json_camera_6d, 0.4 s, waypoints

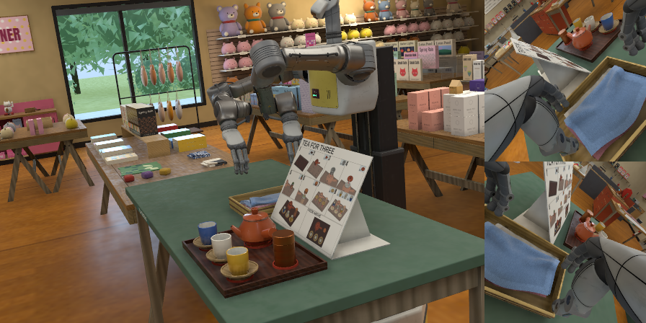R -4 23 1926, 10 96 25, 25 22 -94, 59, tips 12 13 134, 25 89 136, 7 89 135, -11 90 131. L 189 -5 1956, 10 96 26, -12 -25 96, 60, tips 12 -13 134, 24 -89 135, 6 -89 135, -12 -90 131. Base. Camera 593, -11 -97 -21
{"right": {"position": [-0.004, 0.023, 1.926], "rotation": [0.963, -0.153, 0.222, 0.253, 0.222, -0.942], "gripper": 0.059, "thumb": [0.012, 0.013, 0.134], "index": [0.025, 0.089, 0.136], "middle": [0.007, 0.089, 0.135], "ring": [-0.011, 0.090, 0.131]}, "left": {"position": [0.189, -0.005, 1.956], "rotation": [-0.987, 0.131, -0.092, -0.123, -0.245, 0.962], "gripper": 0.060, "thumb": [0.012, -0.013, 0.134], "index": [0.024, -0.089, 0.135], "middle": [0.006, -0.089, 0.135], "ring": [-0.012, -0.090, 0.131]}, "base": [0.000, 0.000, 0.000]}

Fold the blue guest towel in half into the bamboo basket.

{"right": {"position": [-0.048, -0.011, 1.990], "rotation": [0.994, -0.107, -0.008, 0.015, 0.220, -0.975], "gripper": 0.093, "thumb": [0.009, -0.005, 0.134], "index": [0.025, 0.107, 0.136], "middle": [0.007, 0.107, 0.135], "ring": [-0.011, 0.108, 0.132]}, "left": {"position": [0.158, -0.030, 1.973], "rotation": [-0.986, 0.080, 0.149, 0.126, -0.237, 0.963], "gripper": 0.093, "thumb": [0.009, 0.005, 0.134], "index": [0.024, -0.107, 0.135], "middle": [0.006, -0.107, 0.135], "ring": [-0.012, -0.108, 0.131]}, "base": [0.000, 0.000, 0.000]}
